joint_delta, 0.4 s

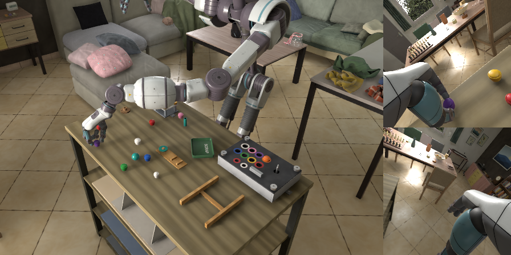R joints 114 98 -61 138 -97 99 -119, 419 -459 1312, -1 0 -100, 90 -44 -1, 119, tips 21 -14 152, 30 130 154, 6 130 155. L joints 86 12 -67 53 42 -59 35, 979 15 937, 1 0 -100, -99 12 0, 10, tips 21 -38 153, 23 -82 155, 9 -54 88. Torso joints 518. Base. Camera 1390 1165 1862, -52 -61 -60, -76 65 0

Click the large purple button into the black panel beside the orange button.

R499500499500499499500500t500500500i500500500 L490610504675513437538490t501491498i502510498m500500495 B500500500
